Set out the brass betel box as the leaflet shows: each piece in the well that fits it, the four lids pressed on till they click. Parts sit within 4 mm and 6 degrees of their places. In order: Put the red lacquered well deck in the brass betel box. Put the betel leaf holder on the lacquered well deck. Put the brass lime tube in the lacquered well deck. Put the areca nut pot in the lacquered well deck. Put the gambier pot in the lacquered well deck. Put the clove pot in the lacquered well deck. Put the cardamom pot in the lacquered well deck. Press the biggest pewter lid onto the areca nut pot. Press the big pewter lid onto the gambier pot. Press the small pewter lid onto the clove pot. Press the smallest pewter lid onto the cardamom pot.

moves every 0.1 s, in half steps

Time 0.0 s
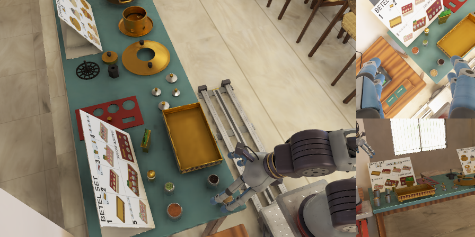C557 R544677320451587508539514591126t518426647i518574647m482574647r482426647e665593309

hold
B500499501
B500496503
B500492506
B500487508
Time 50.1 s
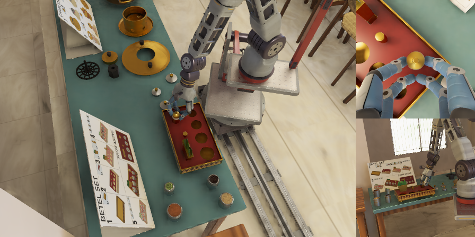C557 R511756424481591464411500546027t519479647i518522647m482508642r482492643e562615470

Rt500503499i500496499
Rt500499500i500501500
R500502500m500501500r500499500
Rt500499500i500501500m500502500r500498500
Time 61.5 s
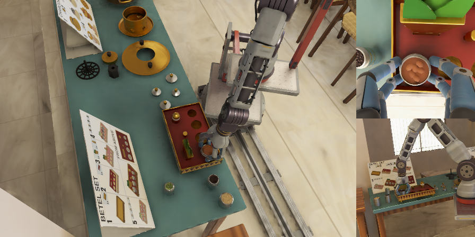C557 R543758382476597490464500593052t519466646i518533647m482529646r482469646e580622439

Rt500499500i500502500m500507501r500495501
Rt500501500m500507501
Rm500507501r500495500
Rm500508501r500494500
Rr500494501
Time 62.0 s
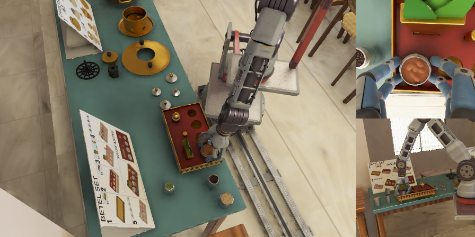C557 R543758382476597490464500593054t519465646i518535647m482531646r482466646e580622439

Rm500509502
R500502502r500496501
R500494500
R500480500
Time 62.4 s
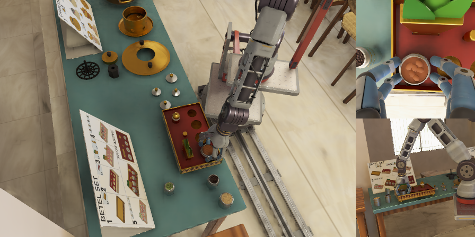C557 R543758382476597490464500593054t519465646i518535647m482538647r482464647e580621440

R501456496m500501500r500498500
R506436487t500498500i500502500m500500499r500498500
R518442459500496500500t500495500i500505500m500502499r500497500
R531458428500494500500
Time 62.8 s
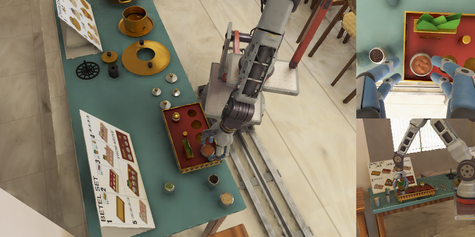C557 R545747376476596490462500593059t519462646i518538647m482539647r482461647e584618444

R539480406502494500500m500502500
R542492400500494500500
R542502398500492500500
R542500398500492500500t499499500
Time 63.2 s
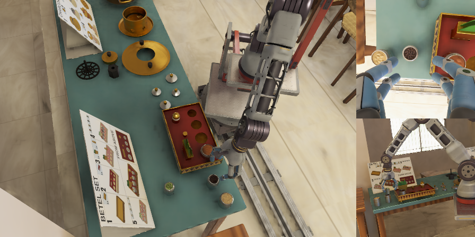C557 R554745356476597489458500591063t519460646i518540646m482540647r482460647e587623435

R542502398500492498500
R541504402500492498500
R533518420
R525534441498496500500
